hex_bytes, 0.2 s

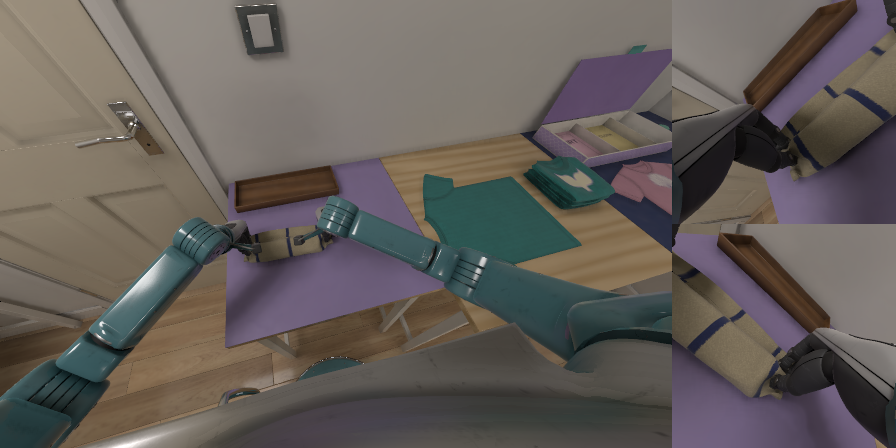R -29 553 351, 1 100 -7, -20 7 98, 0, tips 16 39 125, 22 54 126, 3 51 126. L -248 553 307, 1 100 -6, 19 -6 -98, 0, tips 14 -38 125, 22 -51 126, 4 -50 125. Base. Camera 569, 0 81 58, 100 0 0

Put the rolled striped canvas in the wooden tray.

7FE8007F6800800800FF78078147F27FE7F17F88008008008017FD7F4800800800FFF800800800800800800800800800800800800
